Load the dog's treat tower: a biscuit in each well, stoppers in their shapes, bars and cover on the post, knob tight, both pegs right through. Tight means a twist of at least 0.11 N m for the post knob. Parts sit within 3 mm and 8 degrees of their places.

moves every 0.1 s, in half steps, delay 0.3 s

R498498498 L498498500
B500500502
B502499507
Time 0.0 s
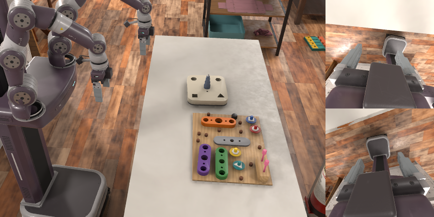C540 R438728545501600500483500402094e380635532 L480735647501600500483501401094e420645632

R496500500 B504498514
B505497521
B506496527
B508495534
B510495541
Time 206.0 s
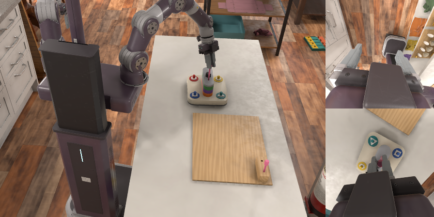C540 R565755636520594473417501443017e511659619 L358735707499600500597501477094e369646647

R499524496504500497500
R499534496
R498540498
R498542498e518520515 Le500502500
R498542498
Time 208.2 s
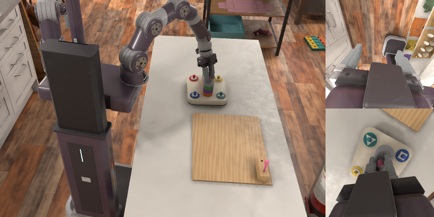C540 R565773636521594474417503444027e516667623 L358735708499600500597501477094e369646647

R532490393500488500500
R536498382498486500500
R534500381498486498500
R534500381498484498500
R534500381496484497503
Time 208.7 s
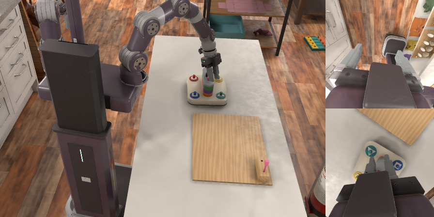C540 R571766618523594476422503438027e517660609 L358735707500600500597501477094e369646647

R536500380496484497500
R536500380498482498500
R536498382498482498500
R536498382496482497500
R536500380496482497500
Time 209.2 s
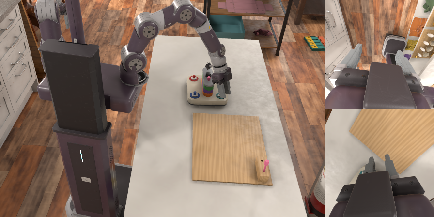C540 R580766589527594478431503428030e521659594 L358735707500600500597500477094e369646647

R536498382497484496500
R536498382495484495500
R536498380495482495500
R536498380497484496500
R539498378497484496500
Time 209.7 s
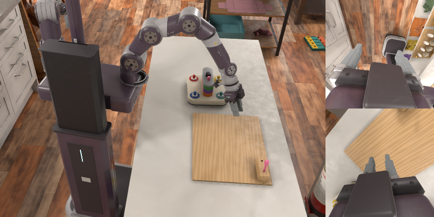C540 R591767553533593482446503416030e528662571 L358735707500600500597501477094e369646647

R536500380496486497500
R534500381496486497500
R536498384497488496500
R532498395497490496500
R523500418497494496500
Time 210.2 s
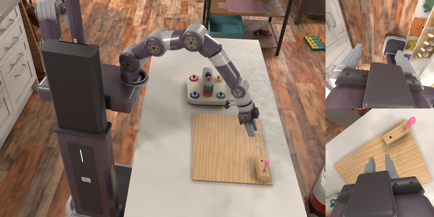C540 R601767521537592485459501409030e531673552 L358735707500600500597501477094e369646647

R515498450496496497500
R507498479
R500498498
hold
hold
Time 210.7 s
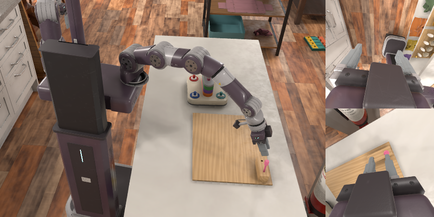C540 R607767499540591486466500406030e532686543 L358735707500600501597501477094e369646647

R511518477500500498500
R521538460
R514546472500502498500
R504538488
R498520498
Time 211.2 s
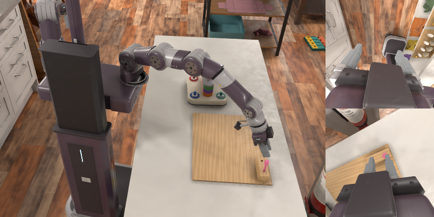C540 R609769496540590485466500406030e533696540 L358735707500600500597501477094e369646647

R498504502
hold
R498498502500500500480
hold
hold
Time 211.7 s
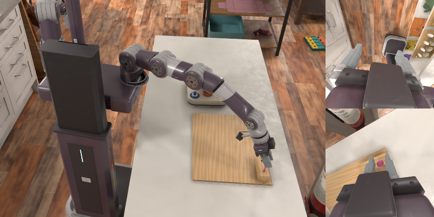C540 R610776493541590485466500406030e534701539 L358735707500600501597501477094e369646647

hold
hold
R500498500500500500493
hold
hold
R498498502
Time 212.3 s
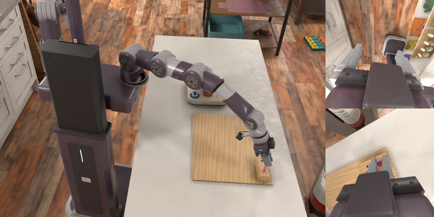C540 R610776493541590485465500406017e534702539 L358735707499600501597501477094e369646647

hold
hold
R498468500
R497434504500498500500
R493410519500492500500
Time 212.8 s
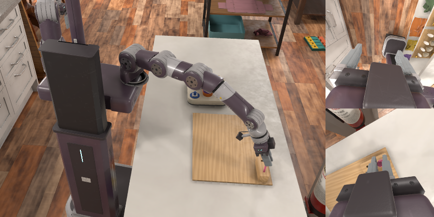C540 R611776493541590485466500406017e534701539 L358735707499600501597501477094e369646647

R488406543500484500500
R479430578502478500500
R470462607502474502500
R468478621502470502500
R465482624502466502500
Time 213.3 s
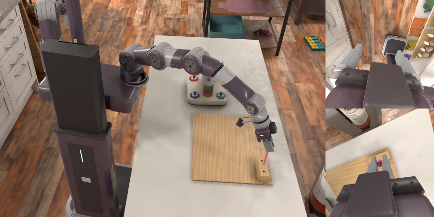C540 R609758500543590488474500404017e532685542 L358735707499600501597501477094e369646647

R465482624502466502500
R465482622502466500500
R465482622502464500500
R465482624502462502500
R465482624502460502500
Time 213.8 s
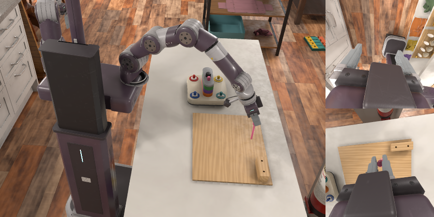C540 R601752532544590500502499400017e525663556 L358735707499600501597501477094e369646647

R465484624502460500500
R465484624502460500500
R465482622502460502500
R463482622502460502500
R463482624502460500500e486476545 Le500502500
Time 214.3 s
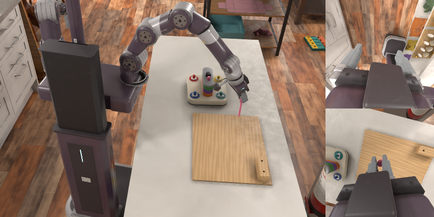C540 R591748566541590515537499407017e519652570 L358735707499600501597501477094e369646647

R463482624502460500500
R466482621502460500500
R463482622502460500500
R463482622502462500500
R464482620502464500500
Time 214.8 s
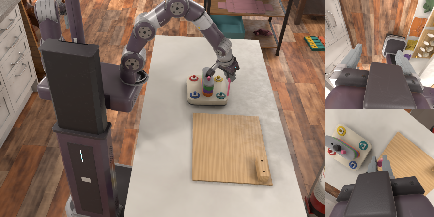C540 R582744600533590528568498427017e514646583 L358735707499600500597501477094e369646647

R464480620502464500500
R464480620502464502500
R464484620502466502500
R465504614502466500500
R468524603504468501500
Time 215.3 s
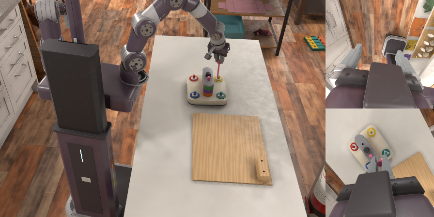C540 R572739636519591538590499457017e510644598 L358735707499600501597501477094e369646647

R479542566504476501500
R488550529502484500500
R495534507
R498510500502498498500
hold
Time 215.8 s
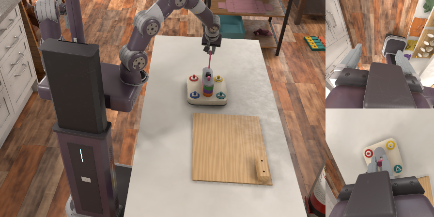C540 R565747658509590542598499481017e514651609 L358735708499600500597501477094e369646647

R498498500500500500500
R498498500
hold
hold
hold
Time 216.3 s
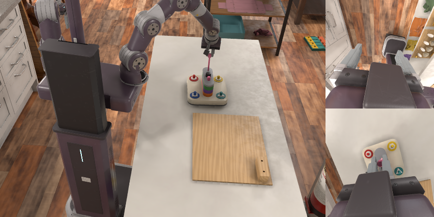C540 R565749659509590542598499482017e515652609 L358735707500600500597501477094e369646647

hold
R499496496
hold
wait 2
R498502500
R498506498
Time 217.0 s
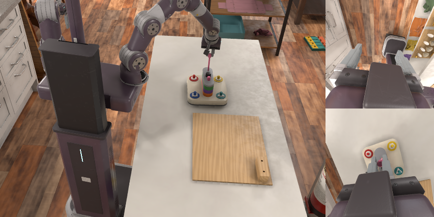C540 R565748658509590542598499482017e514651609 L358735707499600500597501477094e369646647

R496508497
R496508497
R498508498
R498508498
R498508498
R498510498
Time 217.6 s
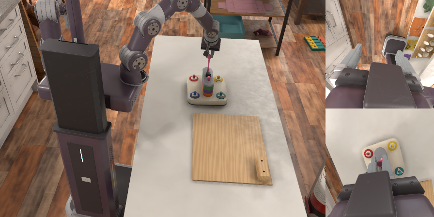C540 R565750658509590542598499482017e515652610 L358735707499600500597501477094e369646647

R498510498
R498508498
R498504498
hold
hold
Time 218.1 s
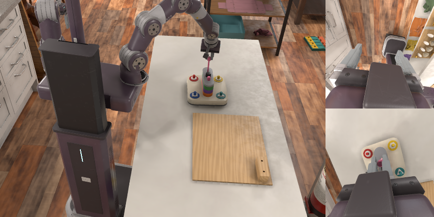C540 R565754658509590542598499482017e516654610 L358735707499600500597501477094e369646647

R500510500
R500524500500500502500
R500534498
R500540498
R498542498
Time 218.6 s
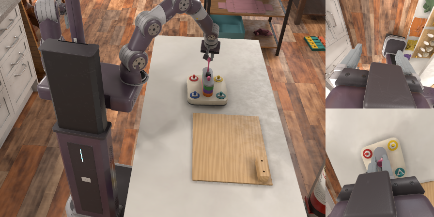C540 R565756658508590542598500482017e518656611 L358735707500600501597501477094e369646647

R498540498
R498536498
R498530498
R498522498
R498516498
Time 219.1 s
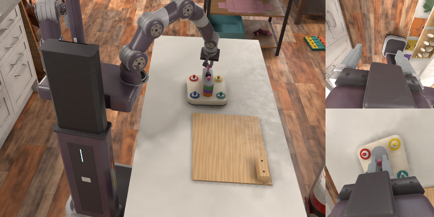C540 R565768658507590542598500482017e522664613 L358735707499600501597501477094e369646647

hold
R498500498
hold
hold
R498498500500500500510
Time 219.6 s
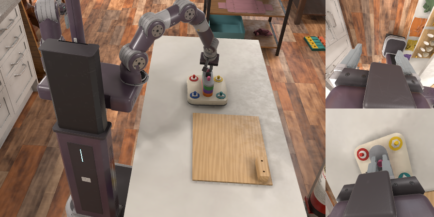C540 R565773658508590542598500482017e523667614 L358735707499600501597501477094e369646647

hold
hold
hold
R498494498
R498478498
R499458496496500501531
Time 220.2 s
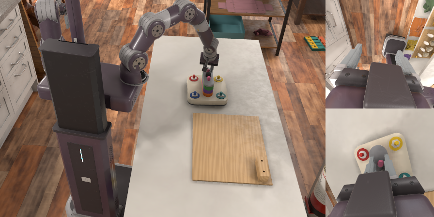C540 R565773658508590542598500482027e523667614 L358735707499600500597501477094e369646647

R496446485479500505500
R494444473461498507535
R495446461453500508500
R498450455451500507500
R499454462463500505500
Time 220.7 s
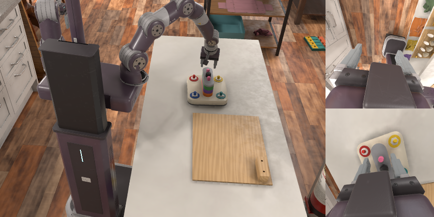C540 R564762655505596529598500482070e520659615 L358735707499600501597501477094e369646647

R500464470477502503500
R498478482
R499492494496500501500
hold
hold
